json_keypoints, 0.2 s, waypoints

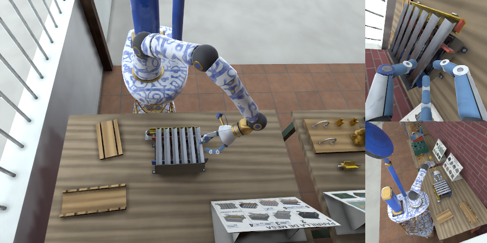R 460 262 151, 7 -73 -68, 6 68 -73, 38, tips 0 -30 147, 22 12 146, -22 12 147. Base. Camera 868 75 1114, -48 8 -87, 6 100 6
{"arm": {"points": [451.4, 349.3, 232.4, 457.7, 242.1, 171.6, 461.3, 281.5, 129.8], "thumb": [0.0, -30.4, 146.6], "index": [21.7, 12.5, 146.3], "middle": [-21.5, 12.4, 146.5]}, "base": [0.0, 0.0, 0.000]}

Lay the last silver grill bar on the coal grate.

{"arm": {"points": [449.9, 362.9, 271.1, 455.8, 252.8, 213.3, 459.9, 297.8, 165.5], "thumb": [0.0, -31.1, 146.9], "index": [26.8, 15.1, 147.1], "middle": [-26.8, 15.1, 146.6]}, "base": [0.0, 0.2, 0.000]}
